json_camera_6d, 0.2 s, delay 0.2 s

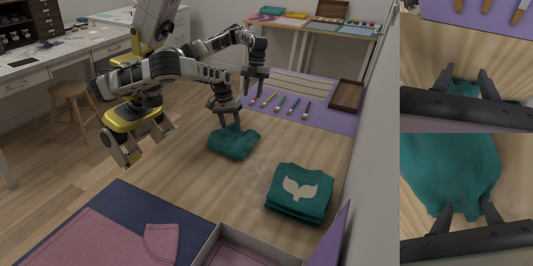R 126 -22 1166, 25 88 41, -82 -3 56, 53. L 225 -168 1252, -8 96 28, 85 21 -48, 48. Base. Camera 660, 1 -83 -56
{"right": {"position": [0.126, -0.022, 1.166], "rotation": [-0.508, 0.475, -0.718, -0.825, -0.029, 0.565], "gripper": 0.053}, "left": {"position": [0.225, -0.168, 1.252], "rotation": [0.522, -0.199, 0.829, 0.849, 0.214, -0.483], "gripper": 0.048}, "base": [0.000, 0.000, 0.000]}

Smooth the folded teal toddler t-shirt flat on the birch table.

{"right": {"position": [0.124, -0.023, 1.167], "rotation": [-0.508, 0.476, -0.718, -0.825, -0.029, 0.565], "gripper": 0.047}, "left": {"position": [0.225, -0.168, 1.252], "rotation": [0.522, -0.199, 0.829, 0.849, 0.214, -0.483], "gripper": 0.048}, "base": [0.000, 0.000, 0.000]}
